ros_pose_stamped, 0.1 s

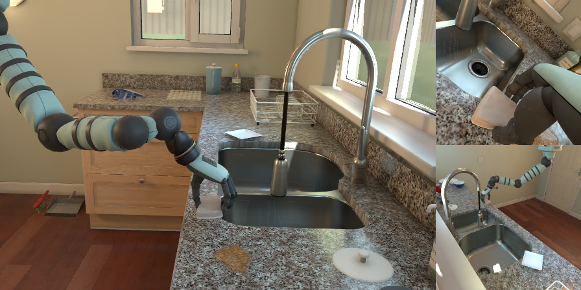R 624 -211 976, 0 1 -100, 99 11 0, 46, tips 15 14 125, 23 75 125, 5 75 126, -13 71 122, -33 69 110. Base. Camera 628 -1071 1394, 1 96 -30, 100 0 3
pose: {position: {x: 0.6235, y: -0.2109, z: 0.9756}, orientation: {x: -0.668, y: -0.745, z: -0.003, w: 0.001}}
gripper: {position: 0.0456}
thumb: {thumb_x: 0.0154, thumb_y: 0.0141, thumb_z: 0.1247}
index: {index_x: 0.0230, index_y: 0.0746, index_z: 0.1255}
middle: {middle_x: 0.0050, middle_y: 0.0748, middle_z: 0.1256}
ring: {ring_x: -0.0129, ring_y: 0.0707, ring_z: 0.1217}
little: {little_x: -0.0327, little_y: 0.0694, little_z: 0.1096}
base: {forward: 0.0000, left: 0.0000, turn_left: 0.000}

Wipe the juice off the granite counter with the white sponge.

pose: {position: {x: 0.6235, y: -0.2103, z: 0.9755}, orientation: {x: -0.668, y: -0.745, z: -0.003, w: 0.001}}
gripper: {position: 0.0302}
thumb: {thumb_x: 0.0147, thumb_y: 0.0190, thumb_z: 0.1242}
index: {index_x: 0.0230, index_y: 0.0724, index_z: 0.1251}
middle: {middle_x: 0.0050, middle_y: 0.0737, middle_z: 0.1254}
ring: {ring_x: -0.0131, ring_y: 0.0686, ring_z: 0.1212}
little: {little_x: -0.0323, little_y: 0.0693, little_z: 0.1096}
base: {forward: 0.0045, left: -0.0537, turn_left: 0.001}
